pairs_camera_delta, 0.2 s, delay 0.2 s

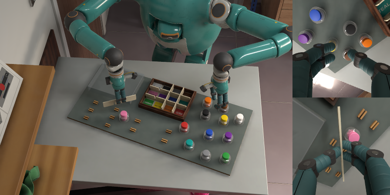R -111 3 1856, 5 67 74, 26 70 -66, 0, tips 0 -7 145, 12 7 146, -12 7 146. L 285 13 1787, 3 61 79, -37 -73 58, 22, tips 0 20 145, 12 -19 147, -12 -19 147. Base. Camera 1577, -3 -61 -79

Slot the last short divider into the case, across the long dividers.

R: position x=+51 y=-21 z=+14 rotation rx=-0.7 ry=-9.9 rz=-13.3 thumb thumb_x=+0 thumb_y=+28 thumb_z=-18 index index_x=+0 index_y=-23 index_z=-13 middle middle_x=+0 middle_y=-22 middle_z=-12 | L: position x=+0 y=+0 z=+0 grip=+1 thumb thumb_x=+0 thumb_y=+0 thumb_z=+0 index index_x=+0 index_y=-1 index_z=+0 middle middle_x=+0 middle_y=-1 middle_z=+0 | base forward=+0 left=+0 turn_left=+0.0
